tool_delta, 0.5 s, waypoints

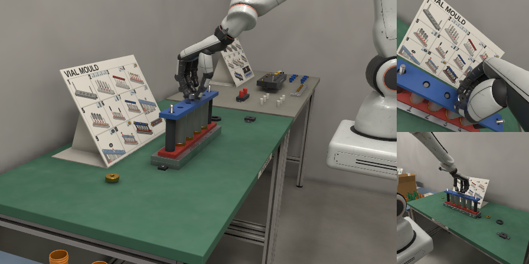R -2 293 1356, -2 100 3, -90 -3 42, 18, tips 22 47 176, 30 86 178, 6 87 178, -17 81 173, -39 85 155. Base. Camera 480, 2 30 95, 100 -5 0

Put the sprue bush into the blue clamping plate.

R499500509500500500485t502518494i499488496m501492497r500501500l500501500 B500500500
